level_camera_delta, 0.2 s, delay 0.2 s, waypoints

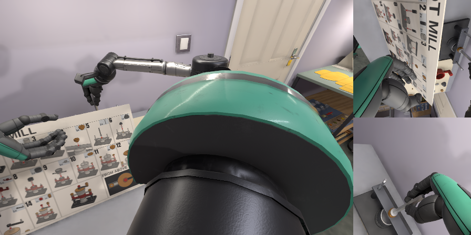R -331 382 565, -9 100 2, -87 -9 49, 1, tips 14 38 124, 24 54 126, 6 52 125, -10 43 56, -21 41 52. L -301 283 303, 53 17 83, 4 -98 18, 30, tips 15 -24 124, 21 -69 126, 4 -69 125, -12 -70 122, -28 -72 109. Base. Head -73 38. Camera 566, 3 62 78, 100 -4 0

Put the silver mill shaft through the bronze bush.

R500499500500500500506t500497500i500502501m500503500r500500500l500500500 L500500499500500500501t500500500i500501500m500500500l500500500 B500500500 E504501
